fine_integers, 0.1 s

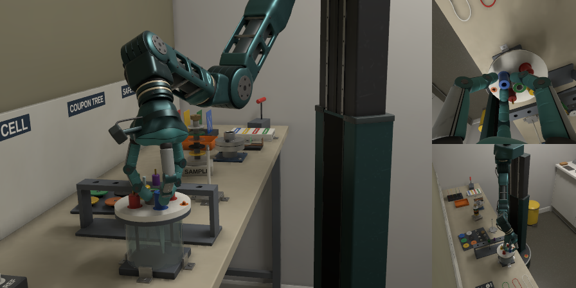R 455 383 148, 3 -2 -100, 16 -99 2, 26, tips 0 -21 152, 19 11 152, -18 11 152. Base. Camera 556 1210 423, -23 -95 -23, -97 25 -3
45545,38290,14759,31092,2495,444,2607,0,-2138,15188,1857,1072,15226,-1834,1059,15206,0,0,0

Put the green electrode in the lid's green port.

45505,38279,15824,31094,2498,446,4064,0,-3017,15187,2647,1517,15225,-2616,1549,15207,-5,0,-2
